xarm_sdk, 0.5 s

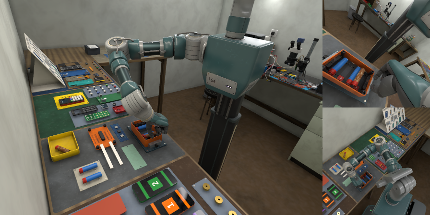R 330 -109 68, -1 0 -100, -98 21 1, 5, tips 15 33 125, 15 61 125, 7 44 74, -10 40 66, -21 39 60. Base. Camera 792 326 591, -64 -57 -52, -70 71 8
arm.set_servo_cartesian([329.8, -109.1, 67.6, 179.3, -0.4, -101.9])
arm.set_gripper_position(41)
arm.move_thumb(15.4, 32.7, 124.6)
arm.move_index(15.5, 60.6, 125.2)
arm.move_middle(6.6, 44.0, 73.9)
arm.move_ring(-9.8, 40.3, 65.8)
arm.move_little(-21.3, 39.0, 59.6)
base.move(0.0, 0.0, 0.0)

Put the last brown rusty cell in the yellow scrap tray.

arm.set_servo_cartesian([328.2, -119.3, 76.2, 180.0, -0.5, -128.7])
arm.set_gripper_position(284)
arm.move_thumb(15.4, 14.4, 124.6)
arm.move_index(15.6, 79.1, 125.2)
arm.move_middle(6.6, 43.9, 73.9)
arm.move_ring(-9.8, 40.3, 65.9)
arm.move_little(-21.0, 39.0, 59.7)
base.move(0.0, 0.1, 0.0)
